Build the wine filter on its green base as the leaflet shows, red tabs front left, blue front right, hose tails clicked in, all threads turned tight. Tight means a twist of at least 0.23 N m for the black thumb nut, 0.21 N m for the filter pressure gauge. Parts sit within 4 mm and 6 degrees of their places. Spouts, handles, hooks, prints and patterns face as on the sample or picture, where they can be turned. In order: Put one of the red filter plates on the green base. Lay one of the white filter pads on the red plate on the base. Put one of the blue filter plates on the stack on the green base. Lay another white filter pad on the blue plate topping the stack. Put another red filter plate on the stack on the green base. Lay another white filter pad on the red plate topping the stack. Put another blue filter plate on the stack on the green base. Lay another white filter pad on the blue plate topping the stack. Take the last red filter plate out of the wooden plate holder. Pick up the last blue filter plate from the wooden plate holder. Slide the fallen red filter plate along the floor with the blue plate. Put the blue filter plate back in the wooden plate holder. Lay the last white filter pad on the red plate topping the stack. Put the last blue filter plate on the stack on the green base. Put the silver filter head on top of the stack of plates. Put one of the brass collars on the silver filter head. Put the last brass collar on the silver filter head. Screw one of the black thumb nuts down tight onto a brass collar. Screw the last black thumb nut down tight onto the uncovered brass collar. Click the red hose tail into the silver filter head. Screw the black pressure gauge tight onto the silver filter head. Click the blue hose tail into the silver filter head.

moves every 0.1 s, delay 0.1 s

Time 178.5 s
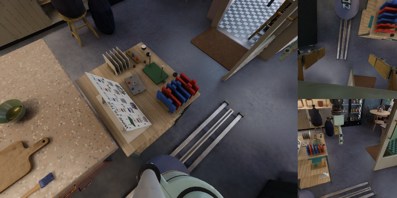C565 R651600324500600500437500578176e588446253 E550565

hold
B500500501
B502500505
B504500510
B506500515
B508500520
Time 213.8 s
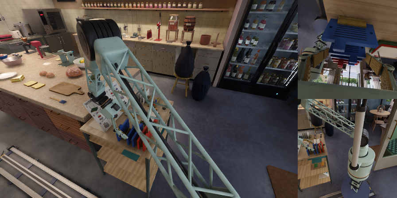C537 R470678399565571472539500592150e459524366 E484537

hold
R500500500500500500494
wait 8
R500490500
R501477500
R501462501501500501500
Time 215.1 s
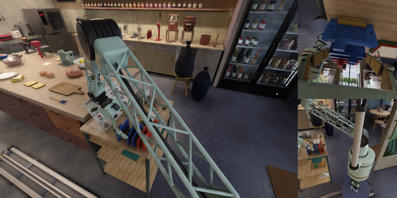C537 R470676399565570472539500592150e460523365 E484537

R501452502502499501500
R505450505505497501500
R509455509509494502500
R513467512512493504500
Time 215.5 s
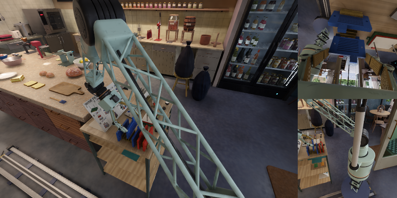C537 R471658400564574477537497593150e466507358 E484537

R514478514514492505500
R515487515514491507500
R514492516513491508500
R515497516512491510500
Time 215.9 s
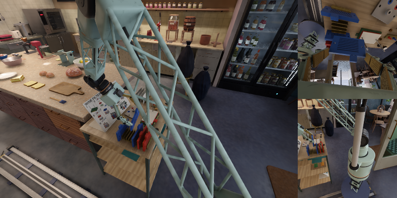C537 R478648406559581500527481594150e475489346 E484537

R515500517512492512500
R516501517511493514500
R516502517509494515500
R517504517507495516500
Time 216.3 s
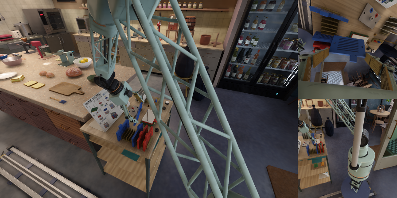C537 R484647414543587522520467592150e487477339 E484537

R517504517506496517500
R517503517506497517500
R516503517505498518500
R516503516504499518500
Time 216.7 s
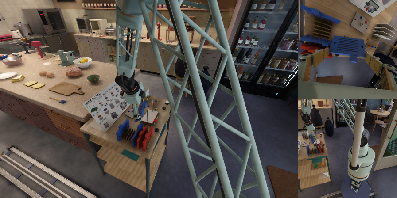C537 R491649421520592533522463590150e503470338 E484537

R517504517503500518500
R517504516501500519500
R516503516500500519500
R516503516500500519500
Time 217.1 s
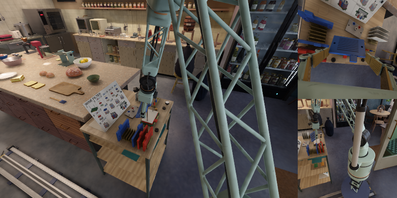C537 R498651428494593537531466589150e520469342 E484537

R516502517499501518500
R517503517498501518500
R516503517498500519500
R516502517499499519500
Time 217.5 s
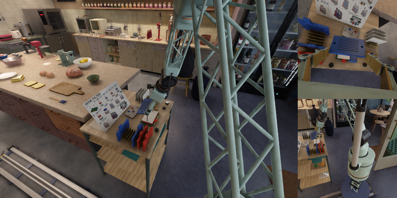C537 R505653434469588535539478589150e536473351 E484537

R516503517498499519500
R515503516497499518500
R514504515498498517500
R511507511499498513500
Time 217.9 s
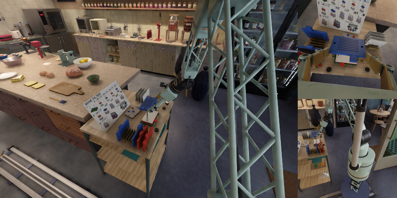C537 R511654440446578531541493591150e553482362 E484537

R508510507499499508500
R503507503500500504500
R501502501501501501500
hold
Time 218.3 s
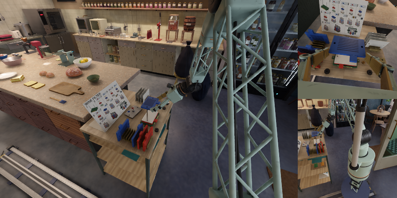C537 R515657444435570527539500592150e563490370 E484537

hold
R501506500501500501500
R502512499501500502500
R502515499
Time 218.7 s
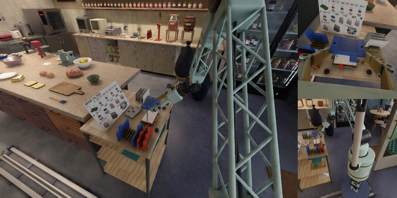C537 R515658444435571529540499592150e563491371 E484537

R501513499
R500513500
R500513500
R500507499501500501500
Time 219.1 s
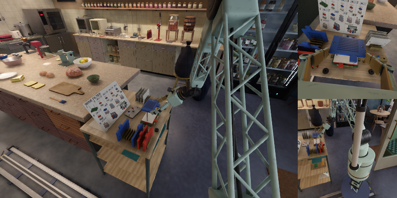C537 R515664443434569529540500592150e564496375 E484537

R501501499
R501499500
hold
R500501500
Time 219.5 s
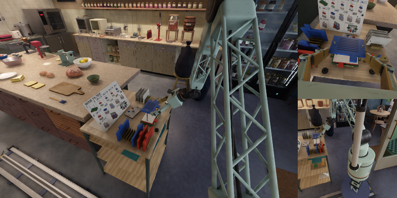C537 R515666443434569530540499592150e565498377 E484537

R500508500
R500517500
R500529500
R501536500
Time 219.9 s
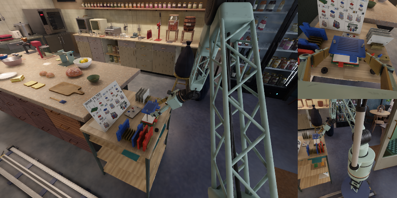C537 R515670443434569529540499592150e565501379 E484537

R501537500
R500531500
R500522499
R500514500
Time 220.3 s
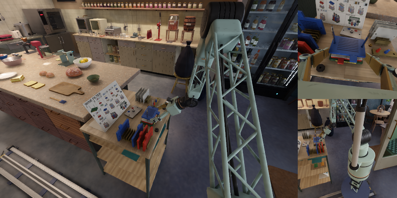C537 R515685443433568529540500592150e567514388 E484537

R501507499
hold
R500499500
hold
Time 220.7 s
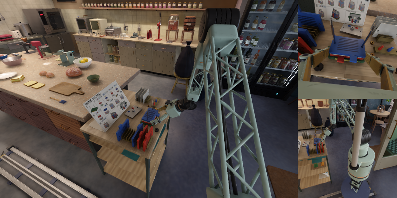C537 R515690443434569529540499592150e567517390 E484537

hold
hold
R500500500500500500515
hold
R500499500
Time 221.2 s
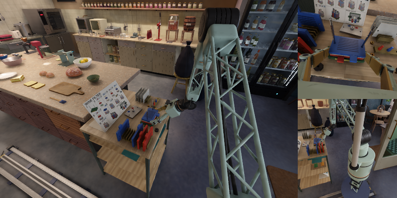C537 R515690443434569529540499592150e567517390 E484537

hold
hold
hold
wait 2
R503490499
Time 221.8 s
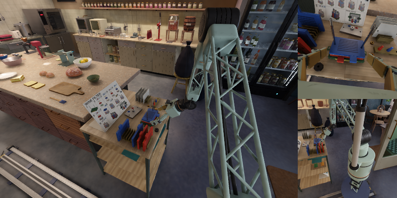C537 R515689443434569530540499592165e567516390 E484537

R506479500500500500511
R506467508
R503463519499499501500
R497466533499499502500
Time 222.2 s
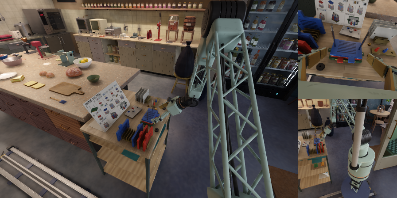C537 R517681444434569530541499591169e567510386 E484537

R492475543500499502500
R487482548
R487483549500499501500
R487483549
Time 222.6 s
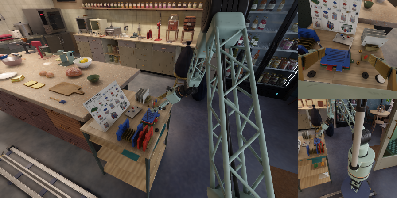C537 R514669461432568527539501592176e564507384 E484537

R487484550
R487482549
R487483549502501500500
R487485550
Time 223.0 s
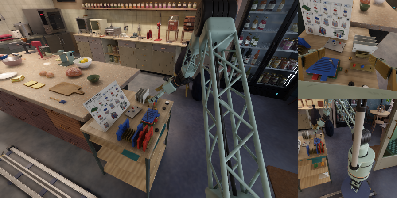C537 R509662482432569525537503593176e560511388 E484537

R486489551502502499500
R487501549502503499500
R487516545502503499500
R491533533503503499500
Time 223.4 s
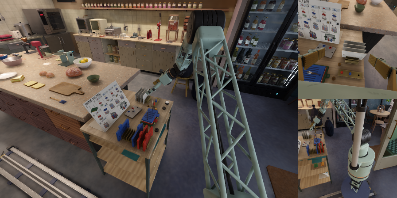C537 R504657504434571525537503593176e555520394 E484537

R494542520
R497537509
R499528503
R500514500
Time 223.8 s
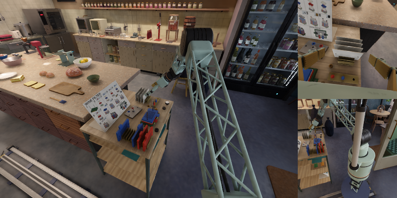C537 R502672513435571526538501592176e553535401 E484537

hold
hold
hold
R499501500
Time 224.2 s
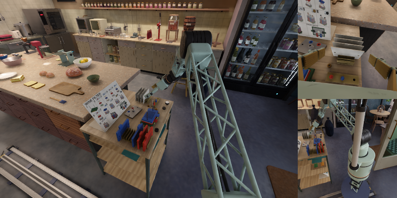C537 R502676514435570528539500592176e553537403 E484537

hold
R499501500
R499501500
hold
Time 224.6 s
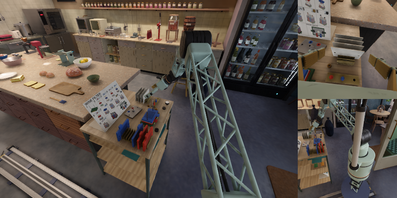C537 R501676514435571528540500592176e553537402 E484537

hold
hold
R496508501
R492515503
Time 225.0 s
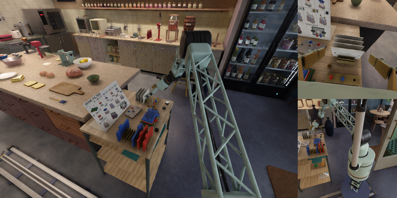C537 R501676514435571528540500592176e553537403 E484537

R490518504
R492514504
R496508502
hold
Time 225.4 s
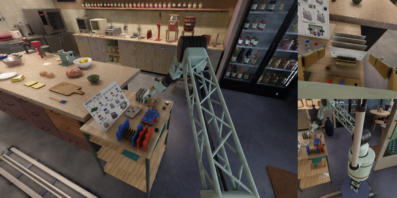C537 R497683515435571528539500592176e550542405 E484537

hold
R501499500500500500472
hold
hold
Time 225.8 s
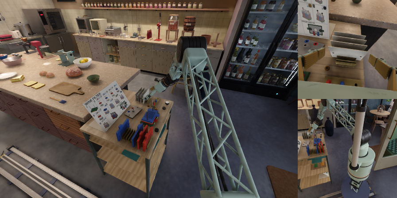C537 R497683515435571528539500592173e550543405 E484537

hold
hold
hold
hold
R500500500500500500497
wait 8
R501499500
hold
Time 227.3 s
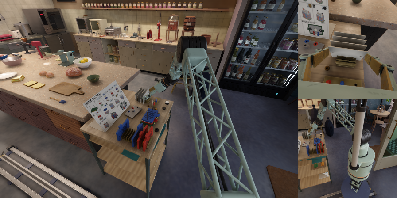C537 R497683515435571528539500592150e550543405 E484537

hold
hold
R500489500
R500477500
R500461498501501499500
